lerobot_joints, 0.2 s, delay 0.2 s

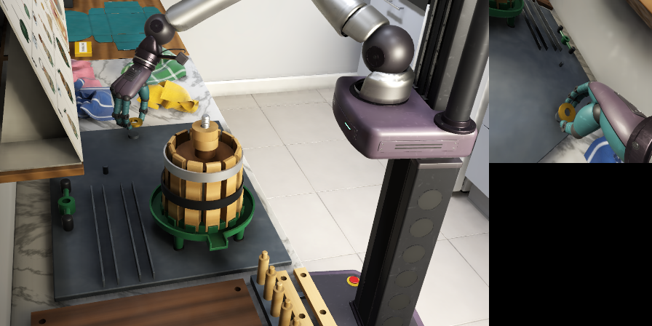R joints 50 67 49 75 -14 37 -65, 641 -129 62, 0 -1 -100, 71 70 -1, 34, tips 15 20 124, 24 70 125, 6 69 126, -10 40 61, -20 38 55. Torso joints 753. Base. Camera 597 1187 791, -16 -83 -54, -99 14 7
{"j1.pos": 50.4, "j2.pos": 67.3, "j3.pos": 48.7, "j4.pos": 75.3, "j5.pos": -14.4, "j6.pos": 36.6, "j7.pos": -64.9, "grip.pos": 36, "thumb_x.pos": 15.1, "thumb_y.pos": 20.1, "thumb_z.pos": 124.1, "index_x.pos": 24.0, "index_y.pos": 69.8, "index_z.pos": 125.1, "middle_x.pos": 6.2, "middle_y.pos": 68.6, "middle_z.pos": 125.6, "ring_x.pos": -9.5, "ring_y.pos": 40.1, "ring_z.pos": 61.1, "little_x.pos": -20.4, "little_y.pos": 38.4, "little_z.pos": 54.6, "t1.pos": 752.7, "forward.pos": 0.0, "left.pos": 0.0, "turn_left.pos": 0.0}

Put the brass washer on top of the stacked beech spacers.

{"j1.pos": 49.0, "j2.pos": 53.6, "j3.pos": 50.5, "j4.pos": 89.3, "j5.pos": -11.4, "j6.pos": 31.7, "j7.pos": -55.5, "grip.pos": 20, "thumb_x.pos": 16.0, "thumb_y.pos": 37.2, "thumb_z.pos": 120.3, "index_x.pos": 22.9, "index_y.pos": 61.2, "index_z.pos": 123.2, "middle_x.pos": 6.0, "middle_y.pos": 58.9, "middle_z.pos": 122.6, "ring_x.pos": -9.7, "ring_y.pos": 40.3, "ring_z.pos": 61.1, "little_x.pos": -20.2, "little_y.pos": 39.1, "little_z.pos": 55.0, "t1.pos": 752.7, "forward.pos": -0.1, "left.pos": 0.2, "turn_left.pos": 0.0}
